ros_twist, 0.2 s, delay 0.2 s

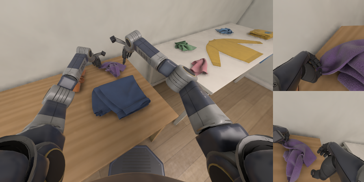R 716 94 917, 3 28 -96, 100 6 5, 59, tips 15 10 124, 21 84 125, 4 84 125, -13 84 122, -28 87 110. L 763 318 818, 8 -2 -100, -98 -20 -7, 4, tips 17 -43 120, 21 -62 124, 4 -62 123, -13 -63 122, -28 -64 109. Base. Head 0 52. Camera 110 1 1307, 62 0 -79, 0 -100 0

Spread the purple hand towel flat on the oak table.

right_twist: {linear: {x: 0.000, y: 0.000, z: 0.000}, angular: {x: 0.00, y: 0.00, z: 0.00}}
right_gripper: {position: 0.060}
right_thumb: {thumb_x: 0.000, thumb_y: 0.000, thumb_z: 0.000}
right_index: {index_x: 0.000, index_y: 0.000, index_z: 0.000}
right_middle: {middle_x: 0.000, middle_y: 0.000, middle_z: 0.000}
right_ring: {ring_x: 0.000, ring_y: 0.000, ring_z: 0.000}
right_little: {little_x: 0.000, little_y: 0.000, little_z: 0.000}
left_twist: {linear: {x: 0.004, y: -0.001, z: 0.001}, angular: {x: 0.00, y: 0.00, z: 0.00}}
left_gripper: {position: 0.000}
left_thumb: {thumb_x: 0.004, thumb_y: -0.014, thumb_z: -0.006}
left_index: {index_x: 0.002, index_y: 0.013, index_z: -0.001}
left_middle: {middle_x: -0.001, middle_y: 0.007, middle_z: 0.001}
left_ring: {ring_x: 0.000, ring_y: 0.013, ring_z: 0.000}
left_little: {little_x: 0.000, little_y: 0.009, little_z: 0.000}
cmd_vel: {linear: {x: 0.000, y: 0.000}, angular: {z: 0.00}}
head: {pan: 0.00, tilt: 0.00}
